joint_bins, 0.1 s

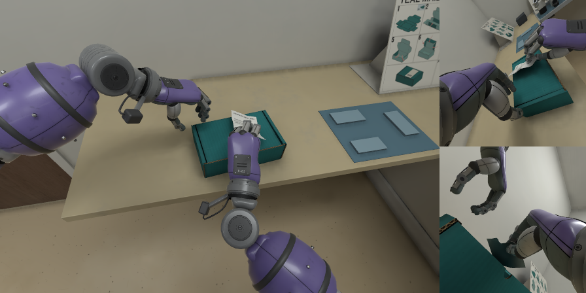R joints 31 15 -44 108 -92 -57 78, 521 -82 866, 88 -31 -35, 40 10 91, 0, tips 15 40 124, 21 51 125, 4 50 124, -13 47 121. L joints 88 39 -61 99 73 -56 -16, 558 45 873, 14 -9 -99, -42 90 -14, 41, tips 15 -19 125, 21 -74 125, 5 -75 125, -12 -75 122. Torso joints 374. Base. Head -3 52. Camera 179 -4 1246, 62 -3 -78, -5 -100 0

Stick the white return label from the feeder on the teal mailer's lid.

128 133 128 130 130 133 132 0 128 128 128 128 128 128 128 128 128 128 128 128 128 126 127 127 126 128 129 87 128 125 127 128 130 128 128 130 128 128 129 128 128 128 128 128 128 128
